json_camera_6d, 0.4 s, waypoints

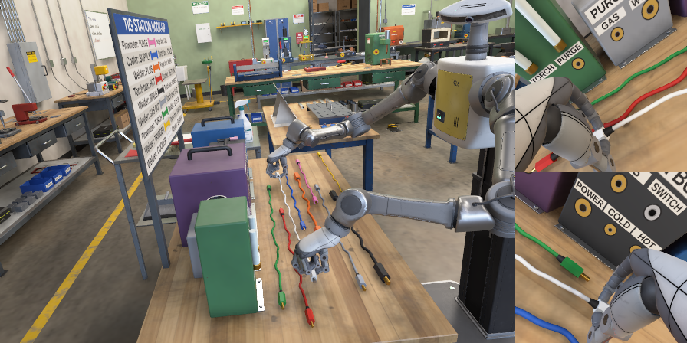R 92 27 1644, 10 93 36, -99 12 -4, 4, tips 17 36 122, 19 64 122, 7 48 68, -11 46 60. L 148 276 979, 9 93 36, 99 -12 4, 4, tips 17 -37 122, 19 -65 122, 7 -48 68, -11 -46 60. Base. Camera 650, -9 -93 -36
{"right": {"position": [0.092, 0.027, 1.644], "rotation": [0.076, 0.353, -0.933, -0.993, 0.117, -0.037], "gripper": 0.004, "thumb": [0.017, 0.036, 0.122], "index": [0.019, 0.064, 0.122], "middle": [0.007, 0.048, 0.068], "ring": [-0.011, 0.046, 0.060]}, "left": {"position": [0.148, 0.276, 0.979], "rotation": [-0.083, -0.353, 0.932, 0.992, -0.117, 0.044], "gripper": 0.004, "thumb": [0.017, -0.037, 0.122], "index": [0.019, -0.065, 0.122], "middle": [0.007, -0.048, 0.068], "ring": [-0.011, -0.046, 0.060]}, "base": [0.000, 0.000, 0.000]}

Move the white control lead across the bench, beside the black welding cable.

{"right": {"position": [0.089, -0.005, 1.632], "rotation": [0.067, 0.362, -0.930, -0.994, 0.108, -0.029], "gripper": 0.000, "thumb": [0.019, 0.054, 0.115], "index": [0.022, 0.049, 0.115], "middle": [0.007, 0.048, 0.069], "ring": [-0.011, 0.047, 0.060]}, "left": {"position": [0.144, 0.245, 0.967], "rotation": [-0.093, -0.352, 0.931, 0.991, -0.125, 0.052], "gripper": 0.000, "thumb": [0.018, -0.055, 0.115], "index": [0.021, -0.051, 0.114], "middle": [0.007, -0.048, 0.068], "ring": [-0.011, -0.047, 0.060]}, "base": [0.000, 0.001, 0.001]}
